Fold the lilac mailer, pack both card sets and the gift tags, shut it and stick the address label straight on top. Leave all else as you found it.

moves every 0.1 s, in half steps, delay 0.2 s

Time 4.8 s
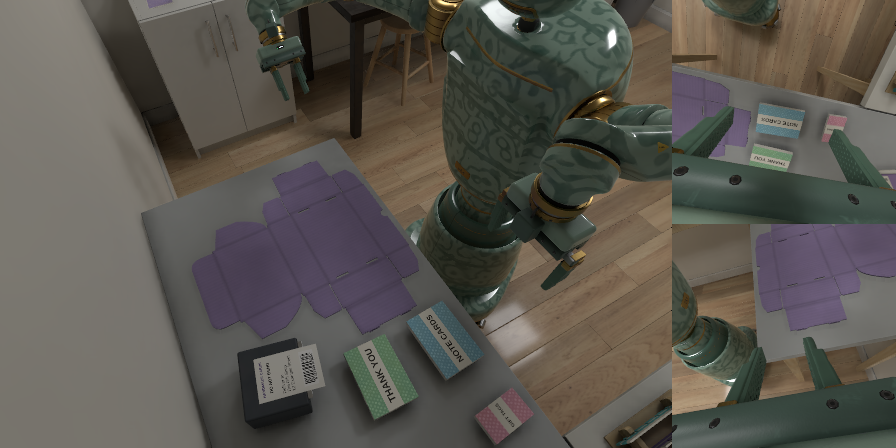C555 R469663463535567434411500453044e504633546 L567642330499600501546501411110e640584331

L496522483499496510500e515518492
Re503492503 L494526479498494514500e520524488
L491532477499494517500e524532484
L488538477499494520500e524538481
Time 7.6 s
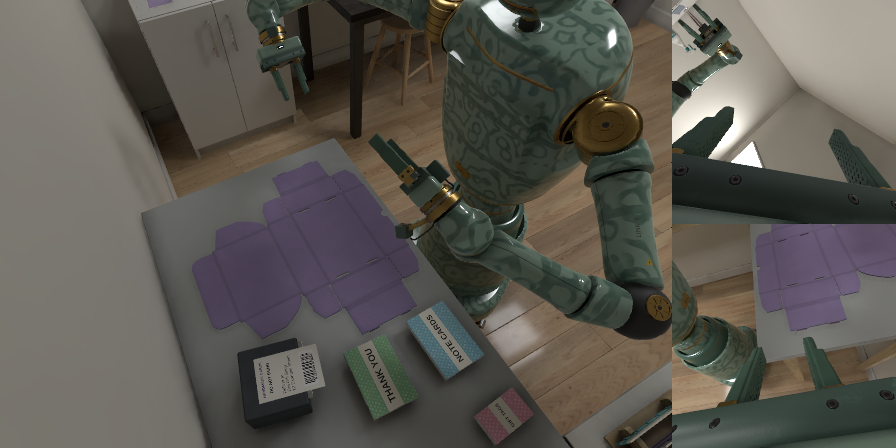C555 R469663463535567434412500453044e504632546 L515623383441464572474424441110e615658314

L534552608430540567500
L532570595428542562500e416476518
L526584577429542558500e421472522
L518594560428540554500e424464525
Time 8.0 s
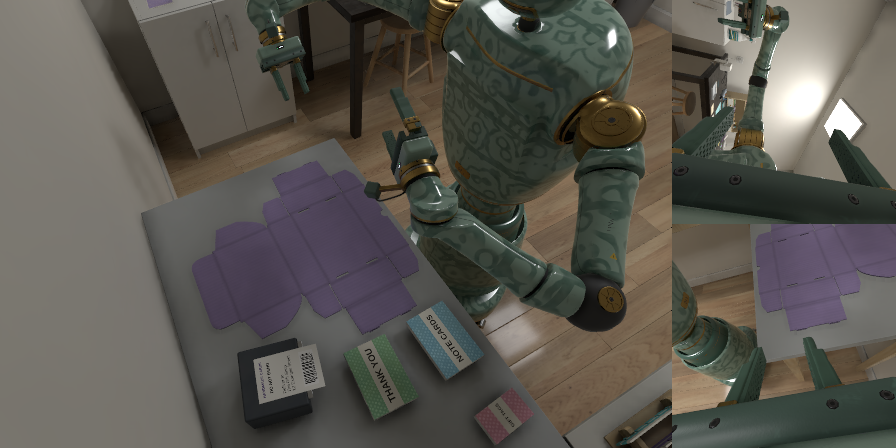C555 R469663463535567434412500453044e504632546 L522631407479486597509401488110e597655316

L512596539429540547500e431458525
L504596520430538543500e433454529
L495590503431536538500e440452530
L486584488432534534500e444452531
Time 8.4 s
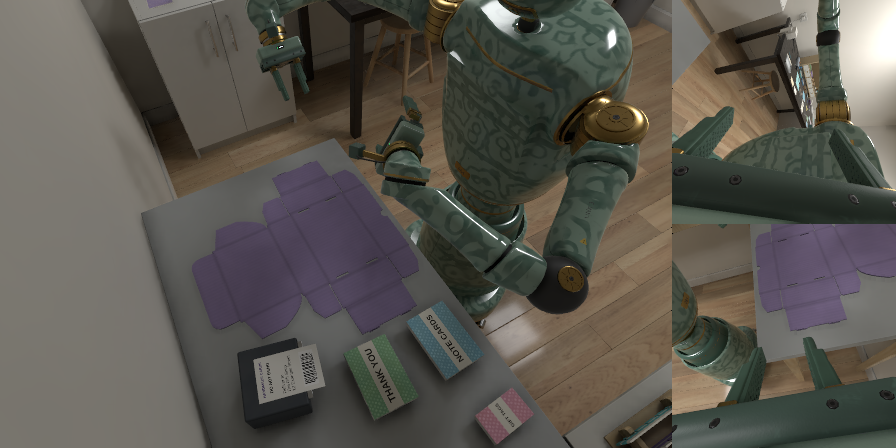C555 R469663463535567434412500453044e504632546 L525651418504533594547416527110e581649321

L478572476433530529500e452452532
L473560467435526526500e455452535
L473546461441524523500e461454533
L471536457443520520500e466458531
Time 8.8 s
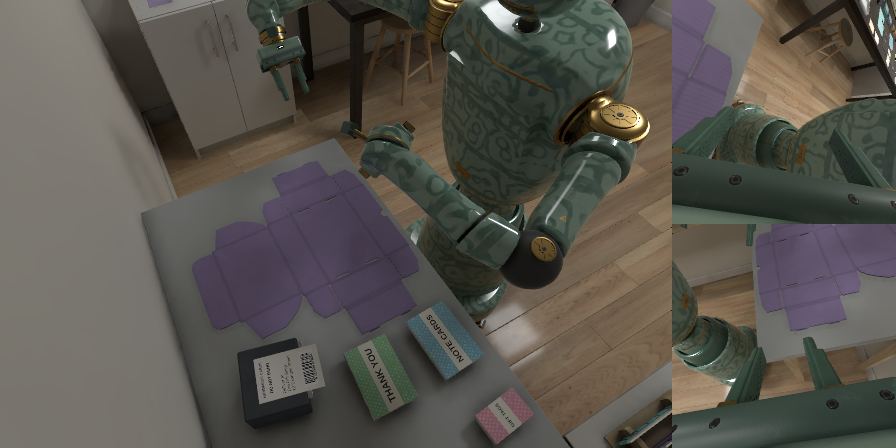C555 R469663463535567434412500453044e504632546 L522667415511574567573448545110e570640328

L468524457449516517500e470460529
L470516458453514515500e474460530
L473508461458510512500e479466527
L476500466463508513500e482472524
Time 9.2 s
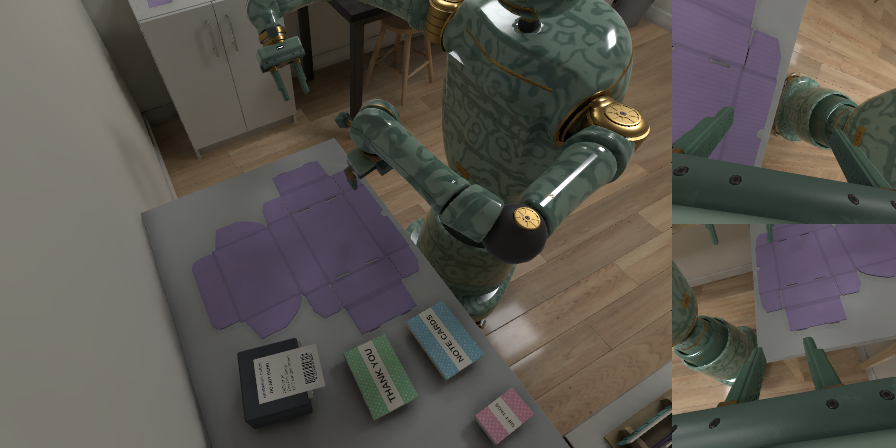C555 R469663463535567434412500453044e504632546 L515675406506594533584478549110e563631334

L478498471468506510500e485476521
L482496474474506506500e489476519
L486494480479504506500e493480515
L490494487485502505500e494488510
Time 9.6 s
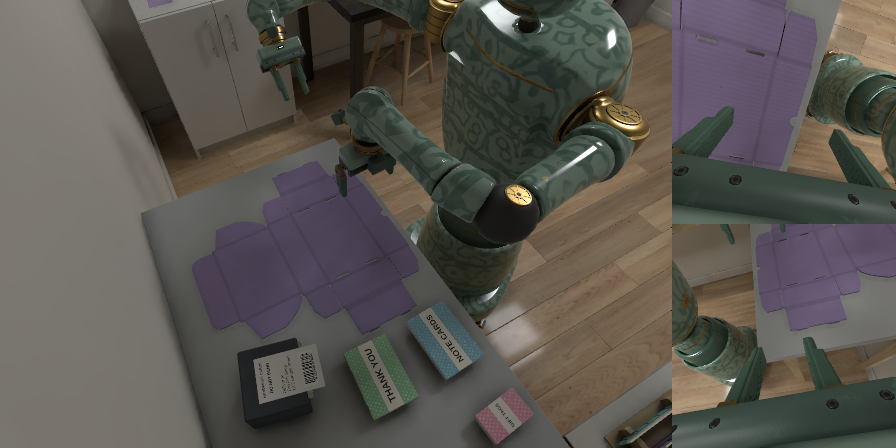C555 R469663463535567434412500453044e504632546 L510675399500600508588496547110e559625339

L495498490492500503500e496496505
hold
hold
hold
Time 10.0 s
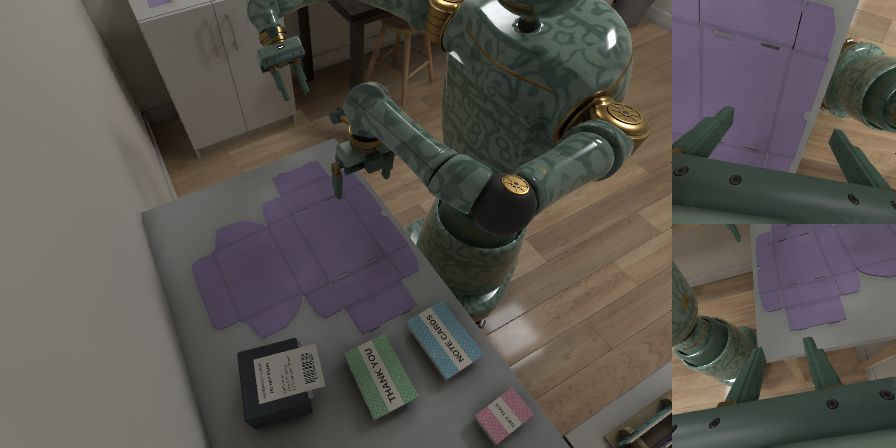C555 R469663463535567434412500453044e504632546 L508674397497600499589503546110e558623342

hold
L502516501
L500536503
L502562504500500497500
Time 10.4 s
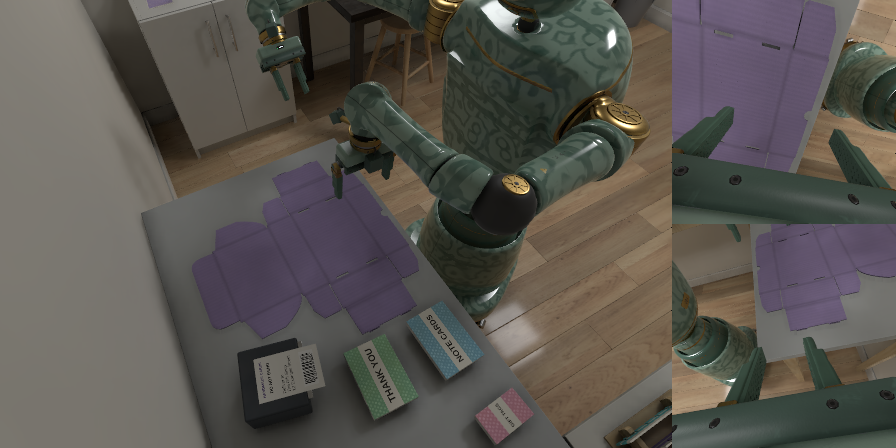C555 R469663463535567434412500453044e504632546 L508674397497600499589503546110e558622342

L502578504
L502586504501500498500
L503582505501500498500
L503564503
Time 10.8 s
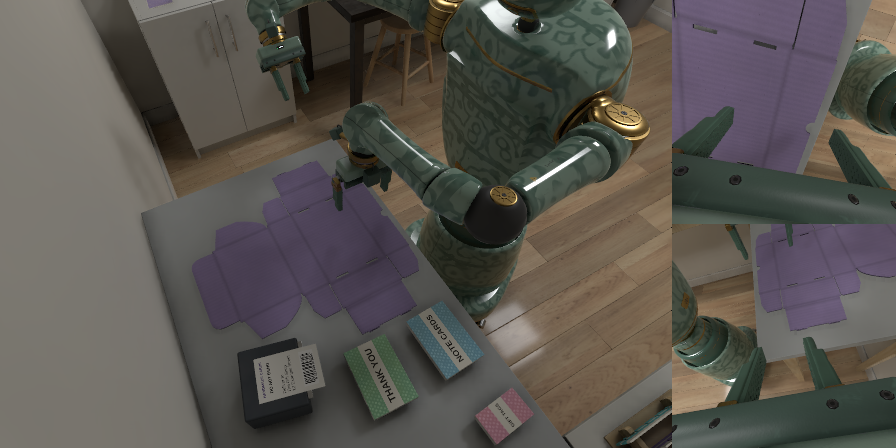C555 R469663463535567434412500453044e504632546 L508688398498600499589502546110e557629342

L502544501
L501528498
L501520498
L503512500
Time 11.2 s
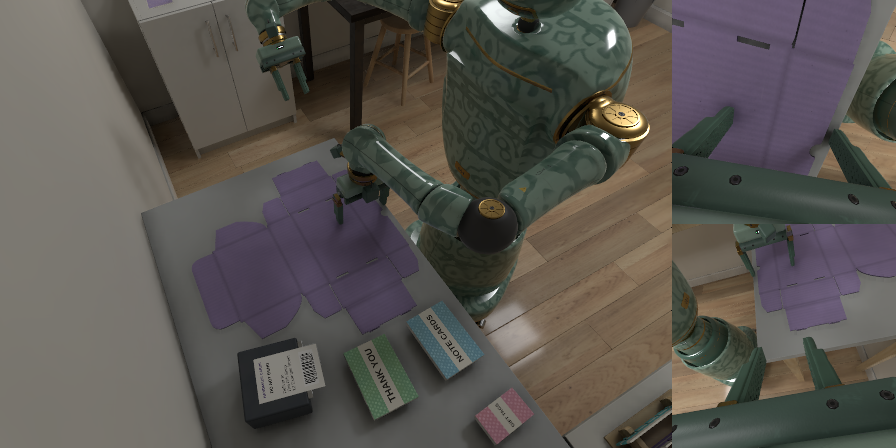C555 R469663463535567434412500453044e504632546 L508700398499600499589501546110e556638342

hold
hold
hold
L503512500501500496486
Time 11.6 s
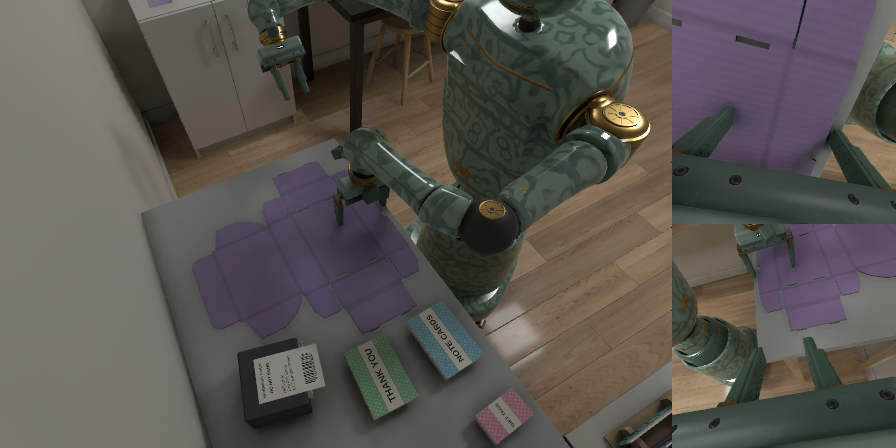C555 R469663463535567434412500453044e504632546 L508701398498600499589503546110e556638342

hold
hold
hold
hold
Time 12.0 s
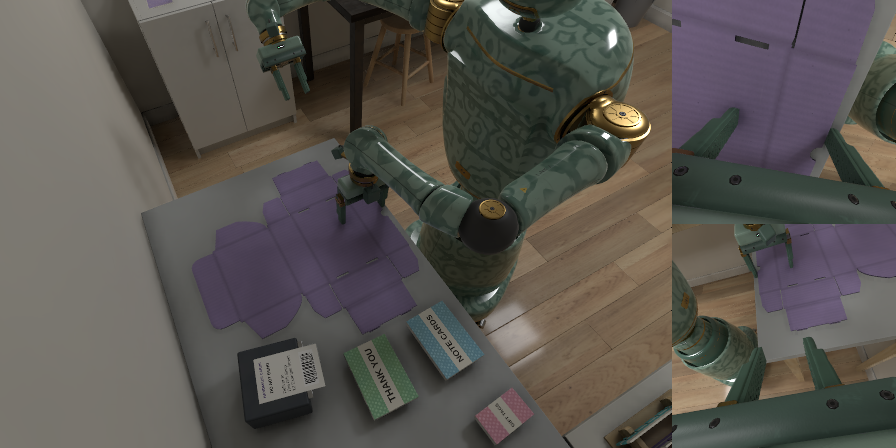C555 R470663463535567434412500453044e504632546 L509701398498600499589503546099e556638342

hold
L501520498
L501526498
L501526498505500491500
L500522497509500484500
L500518497511500478500
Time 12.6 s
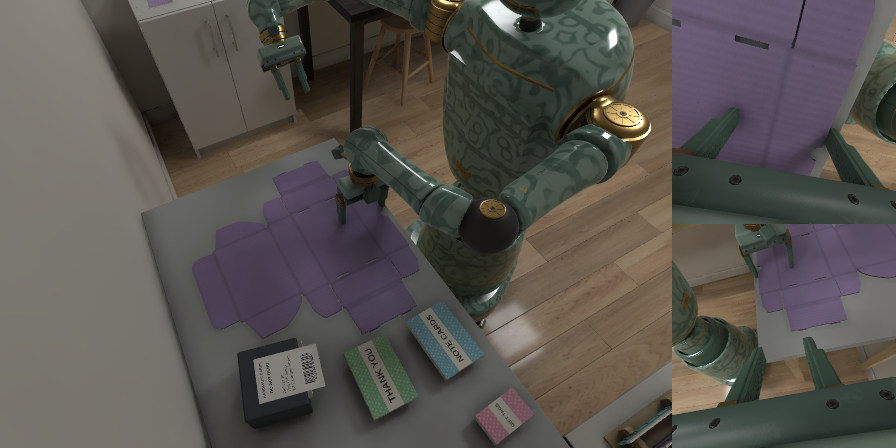C555 R470663464535567434412500453044e504632546 L509701398498600499589503546099e556638342

L498516499512500476500
L498516499514500475500
L498516499514500475500
L497516497514500475496
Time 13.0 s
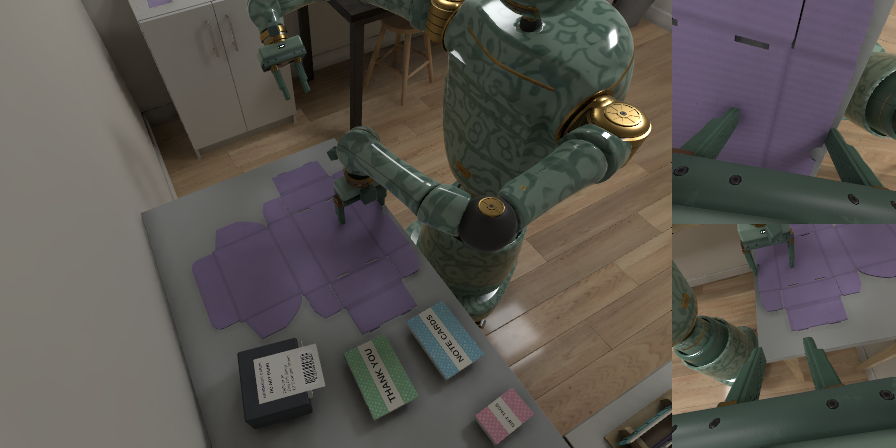C555 R470663464535567434412500453044e504632546 L508700398506600503589494546099e556638343

L497516497515500473500
L497516497515500473500
L501516498513500472496
L501516498512500473500
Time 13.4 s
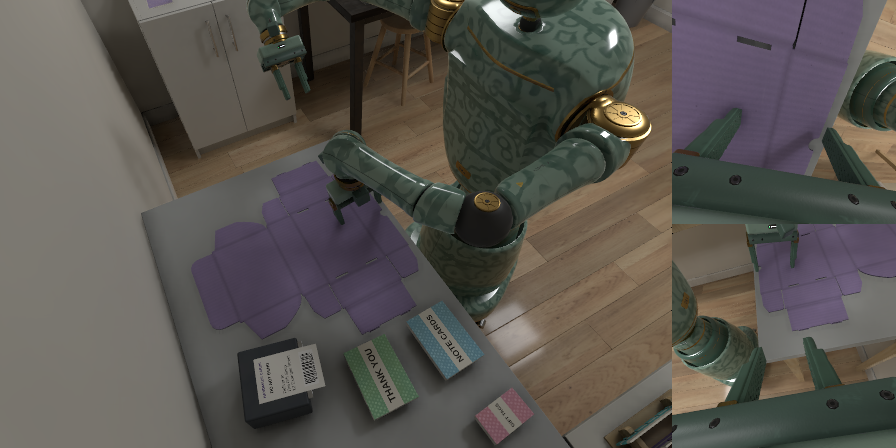C555 R470663464535567434412500453044e504632546 L507698398517598509587480545093e554638345

L504514501515500473496
R498500499 L503514500515500473500
L506514502514500475496
hold
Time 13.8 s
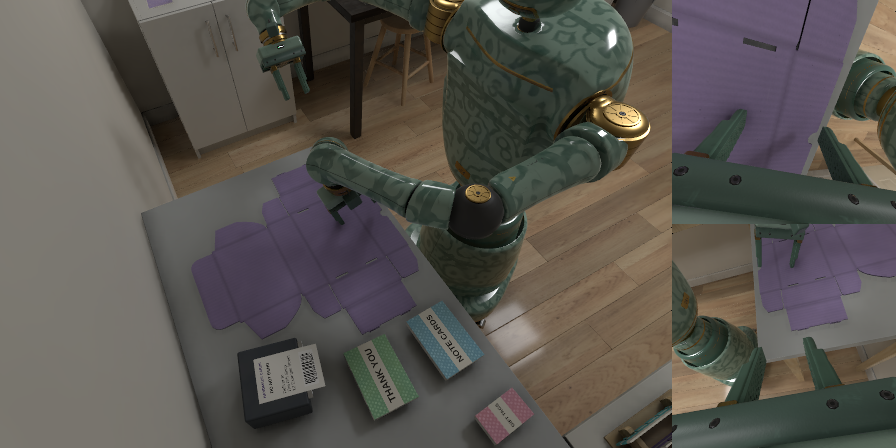C555 R469663463535567434412500453044e504632546 L506697397530594516584466543083e552637349

L509518505508500488500
hold
hold
L515508507500500497506
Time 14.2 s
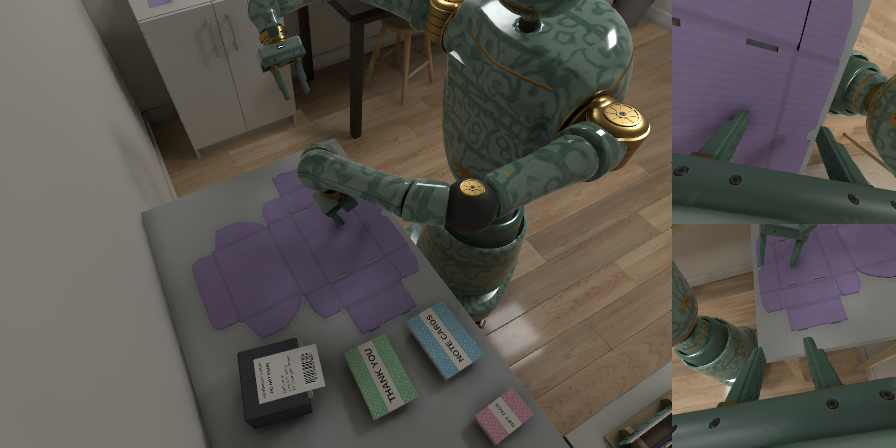C555 R469663463535567434412500453044e504632546 L505696397535592519582460542078e550637352

L518498507497502503511
L516490506496502507500
L512486505495500509505
L509490505494500513500
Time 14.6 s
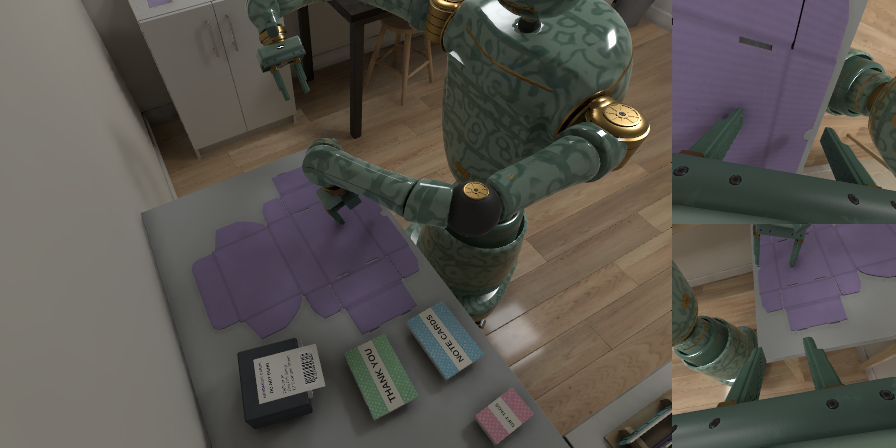C555 R469663463535567434412500453044e504632546 L507696397532593516583464542089e551636350

L506500502490500518508e511506483
L503510500488500524500
L501514498485500527506
L502514501487500528500
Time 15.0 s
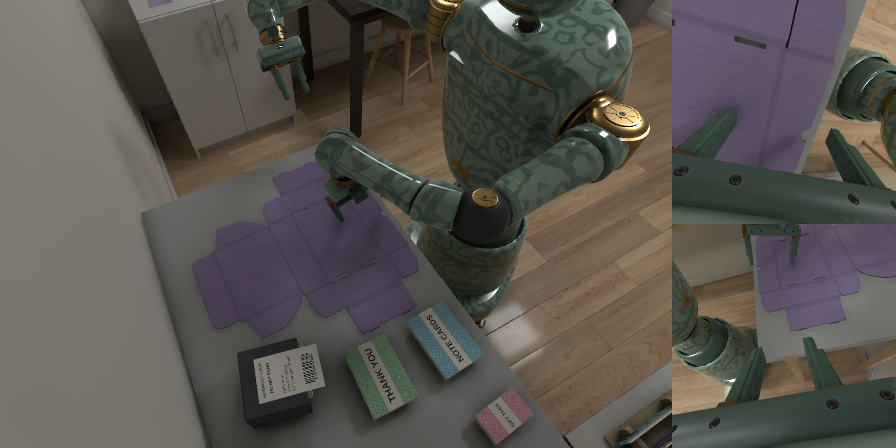C555 R469663463535567434412500453044e505632546 L508695398521597510587476544102e553636346

L502512501486500525500
L502514501490500518500
L500516500494500510500
L501522498498500506500
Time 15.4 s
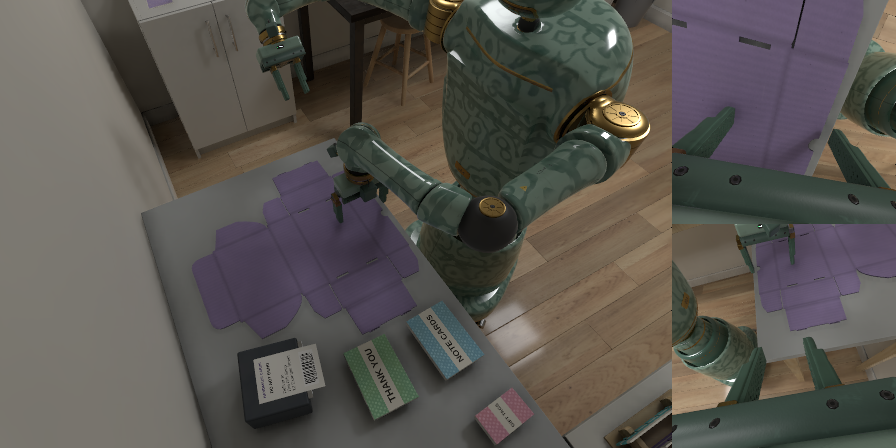C555 R469663463535567434412500453044e504632546 L508697398504600502589495545108e556637343

L501522498
L503514500
hold
L502508501
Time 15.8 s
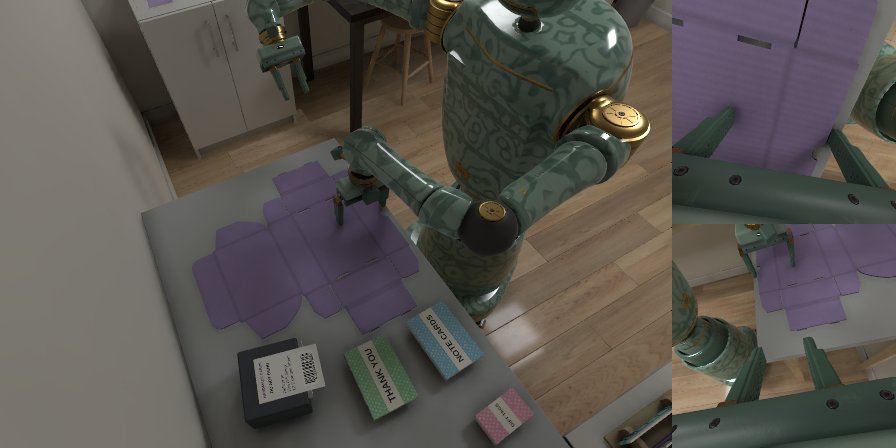C555 R469663463535567434412500453044e504632546 L508701398498600499589503546108e556639342

hold
L502508501501500498483
hold
hold
hold
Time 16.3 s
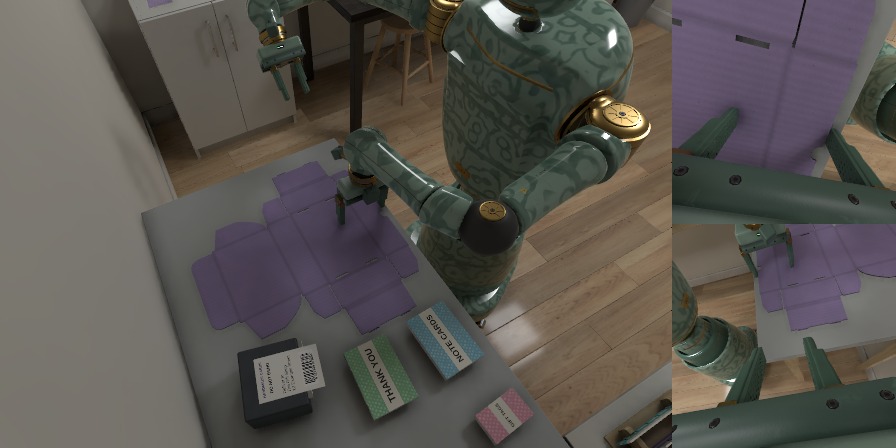C555 R469663463535567434412500453044e504632546 L508701398497600499589503546093e556639342

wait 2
L500518500500500497496
L501526498501500496500
L501526498505500491500
L501524498509500484500
L498520499511500478500
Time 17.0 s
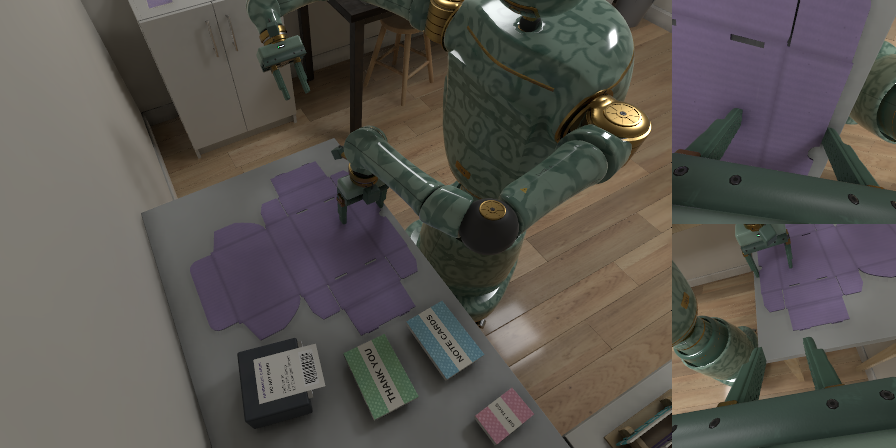C555 R470662463535567434412500453044e504632546 L508701398497600499589503545093e556639342

L498518499514500475500
L498518499514500475500
L498518499514500475500
L498518499514500475506
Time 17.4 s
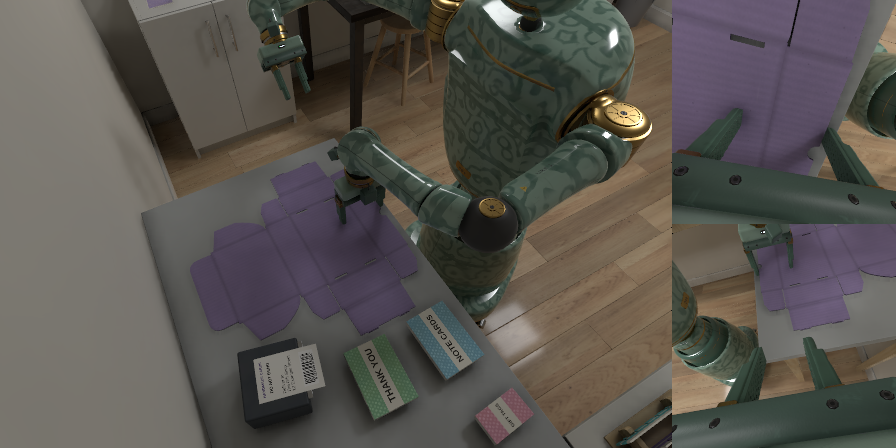C555 R470663464535567434412500453044e504632546 L508700398505600503589495545092e556638343

L498518499514500475500
L497518497514500475500
L497518497514500475506
L497518497514500475500
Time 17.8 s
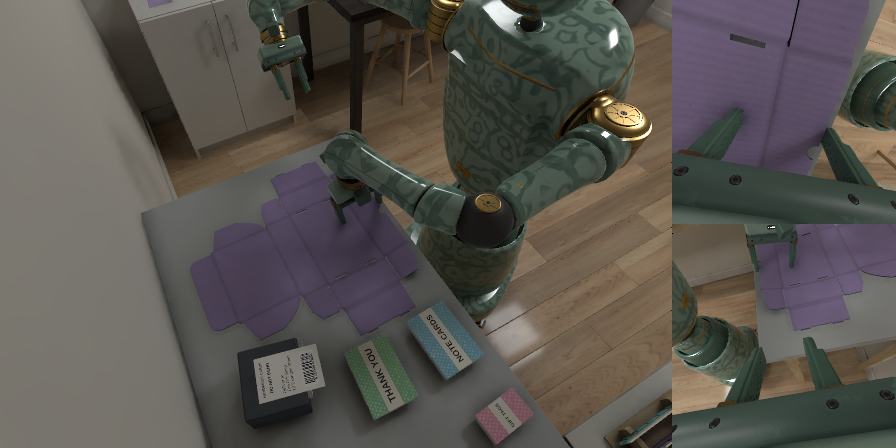C555 R470662464535567434412500453044e504632546 L508699398515599508588483545091e554638345

L497518497514500475506
L496518499514500475500
L496520499512500476506
L496522499510500482500
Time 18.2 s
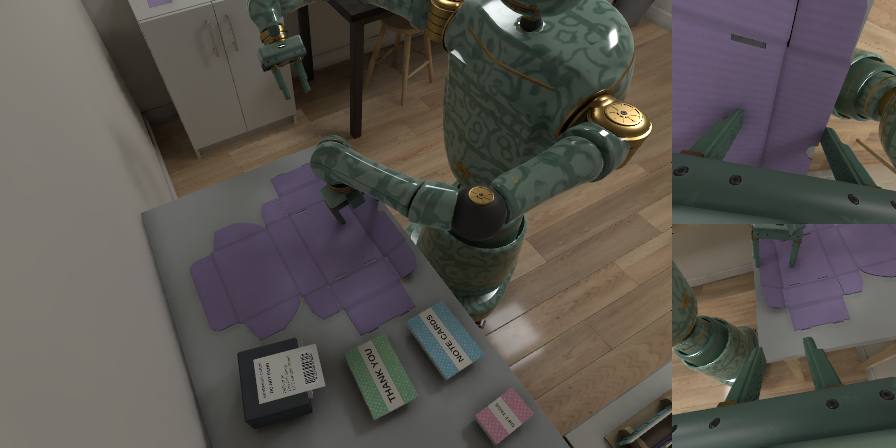C555 R470662464535567434412500453044e504632546 L507697397529595515584468543089e552637349

L498524499506500490506
L500526500
hold
hold
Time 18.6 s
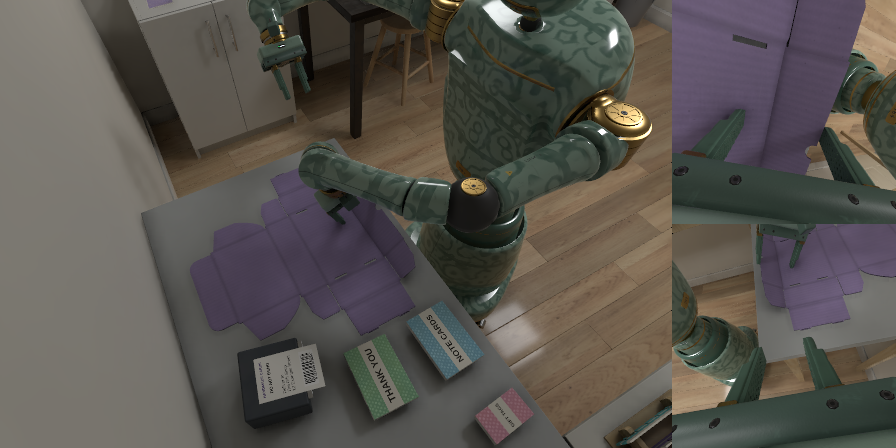C555 R470662464535567434412500453044e504632546 L507696397537591519581459542087e550637352

hold
L506518502498500506510
L513506506489500519506
L518494507481500534500
L525478511478502542479
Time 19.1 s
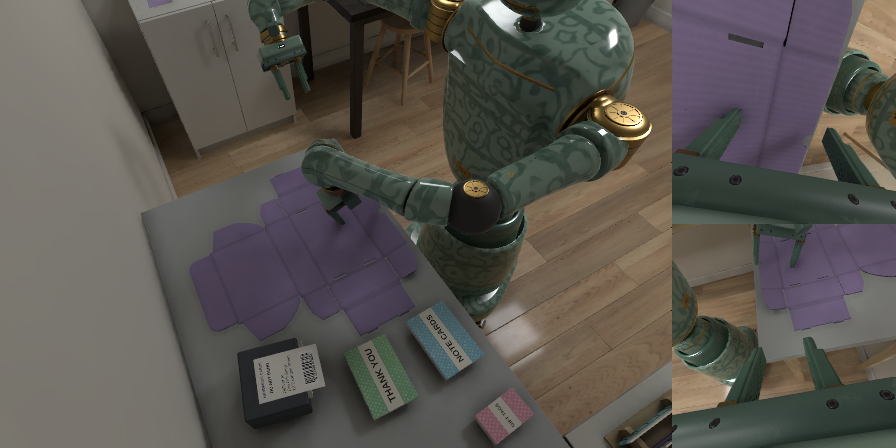C555 R470663464535567434412500453044e504632546 L508696398532593516583464543095e551637351

L531476516476502550500
L533486517470500556479e519484474
L534500519467500561500
L533506517467500564487
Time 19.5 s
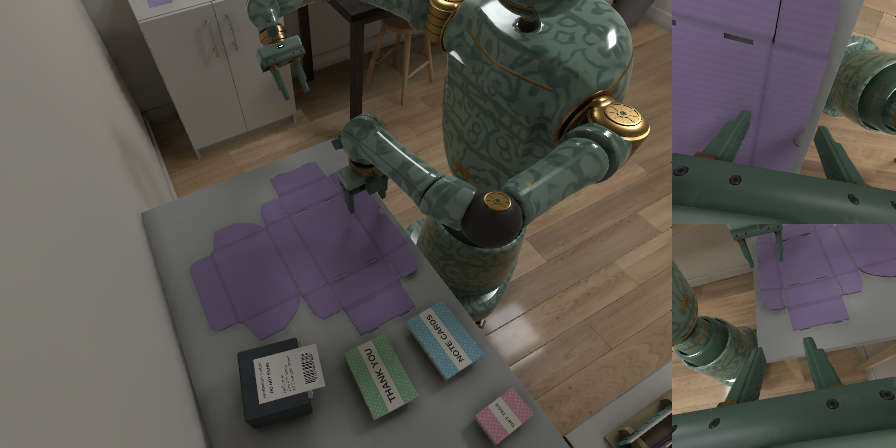C555 R469662463535567434412500453044e504632546 L512693400499600499589501545060e556633342

L527512515466500565500e475450542
L519516511468500562494e462430573
L509514505477500549500e464434582
L502512501483500535500e471446580
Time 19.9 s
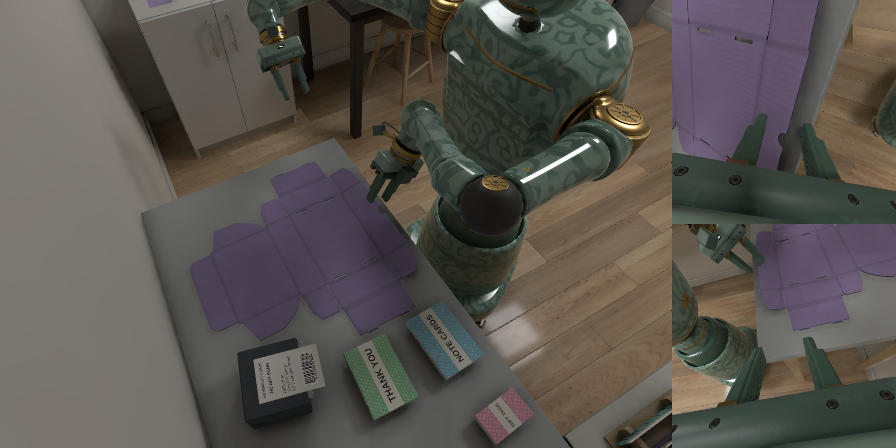C555 R469663463535567434412500453044e504632546 L518694403455586477577551539033e555627345

L491508492489498519500e484468550
L479504487495498509500e496486517
L473502485e503486500
L473502485500500500478e504482501
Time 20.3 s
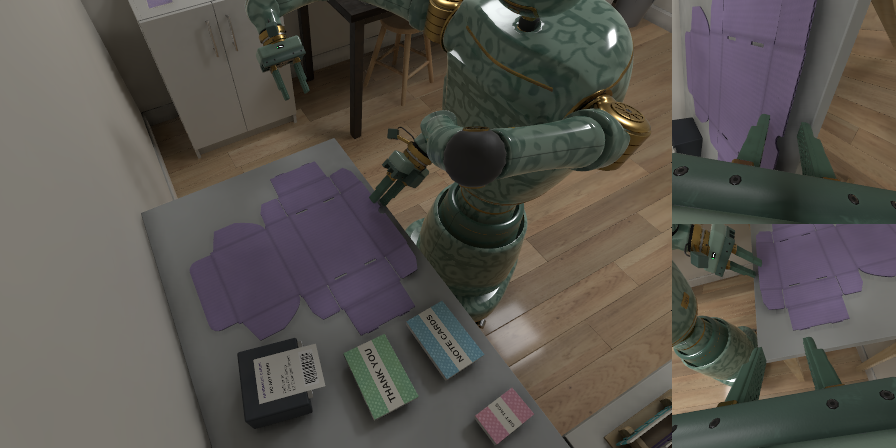C555 R469663463535567434412500453044e505632546 L518696403437571468563570532034e549616360

L484500491e503488503
L500496500500500500486e502490501
L505488504
L502484501
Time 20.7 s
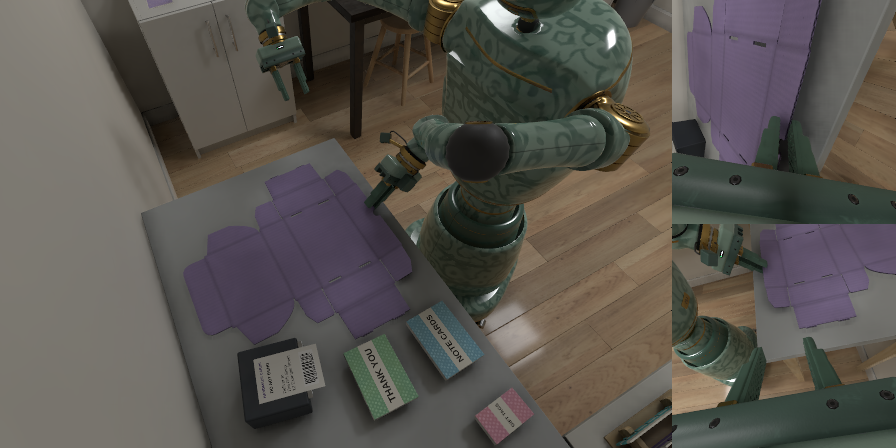C555 R469663463535567434412500453044e504632546 L513697400437571468563571532005e550613360

L500488500
L500494500
hold
hold
